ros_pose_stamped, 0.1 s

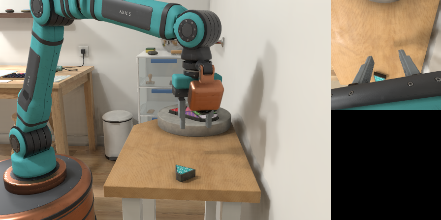R 699 -514 82, 0 0 -100, 100 10 0, 55. Camera 601 -1197 329, 3 95 -30, 100 -4 0
pose: {position: {x: 0.6990, y: -0.5140, z: 0.0821}, orientation: {x: -0.672, y: -0.740, z: -0.002, w: 0.001}}
gripper: {position: 0.0548}

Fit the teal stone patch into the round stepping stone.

pose: {position: {x: 0.6766, y: -0.5857, z: 0.0721}, orientation: {x: -0.695, y: -0.719, z: 0.001, w: -0.001}}
